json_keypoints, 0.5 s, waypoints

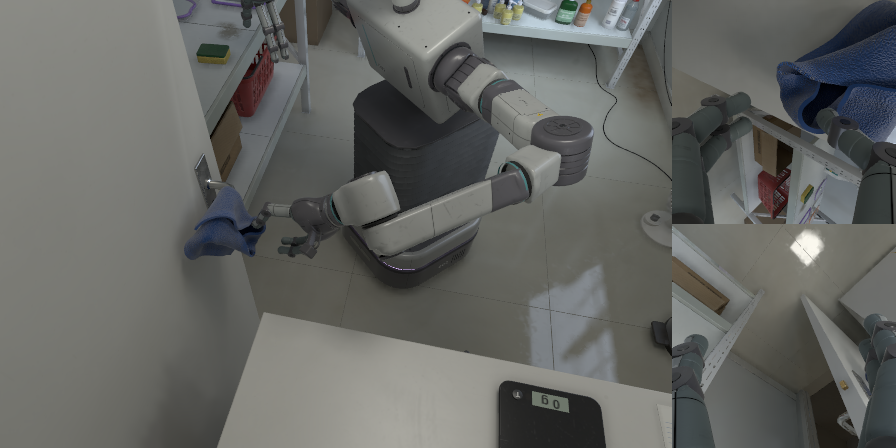R 565 32 1153, 0 0 -100, 0 100 0, 126, tips 0 -75 146, 12 74 147, -12 74 147. L 740 367 970, 54 -54 -65, 45 -46 76, 55, tips 0 37 145, 12 -35 146, -12 -35 147. Camera 933 885 1691, -33 -52 -79, -84 54 0
{"right": {"points": [565.2, 32.1, 1273.1, 564.9, -41.2, 1153.2, 564.8, 104.9, 1152.9], "thumb": [0.0, -74.9, 145.6], "index": [11.5, 73.6, 146.7], "middle": [-11.5, 73.6, 146.7]}, "left": {"points": [675.6, 432.3, 1047.0, 756.8, 349.7, 998.2, 722.8, 384.2, 940.9], "thumb": [0.0, 36.6, 145.4], "index": [11.5, -35.4, 146.4], "middle": [-11.5, -35.5, 146.5]}}

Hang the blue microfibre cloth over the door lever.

{"right": {"points": [564.8, 32.0, 1273.3, 564.7, -41.2, 1153.4, 564.6, 104.9, 1153.2]}, "left": {"points": [622.5, 487.6, 1082.9, 711.4, 397.0, 1047.0, 661.7, 447.5, 963.5], "thumb": [0.0, 53.6, 145.4], "index": [11.5, -53.4, 146.4], "middle": [-11.5, -53.5, 146.5]}}
